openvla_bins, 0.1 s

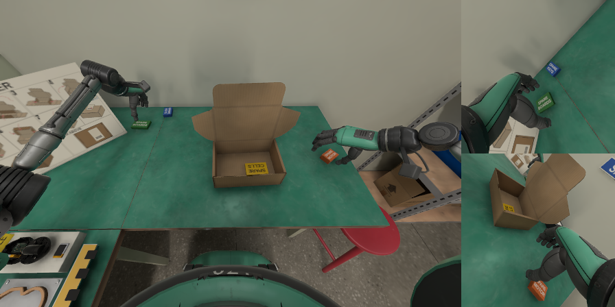R 319 3 507, -12 45 89, -80 -57 18, 69, tips 15 5 124, 21 89 125, 4 89 125, -12 90 122, -27 88 110. L -372 -177 635, -19 61 77, -3 78 -63, 77, tips 15 0 124, 21 -93 126, 4 -93 125, -12 -93 122, -27 -95 107. Base. Head 0 46. Camera 1309, 0 -62 -79

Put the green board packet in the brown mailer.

128 128 128 128 128 128 185 128 128 128 128 128 128 128 128 128 128 128 128 128 128 128 113 124 138 127 128 129 204 128 128 128 128 128 128 128 128 128 128 128 128 128 128 128 128 128 128 128 128
